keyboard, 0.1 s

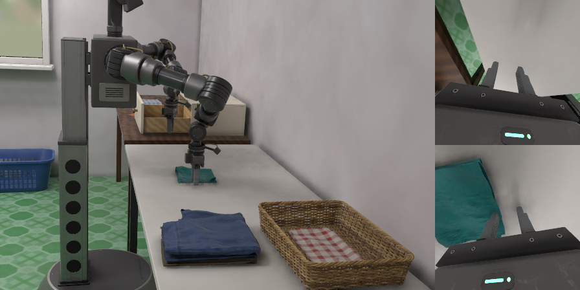R -53 648 1953, 0 100 0, 22 0 -98, 39. L -208 565 2509, 0 100 -1, -13 -1 -99, 39. Base. Camera 666, 1 24 97, 100 -6 0

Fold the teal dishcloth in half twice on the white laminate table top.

R> r2 s1
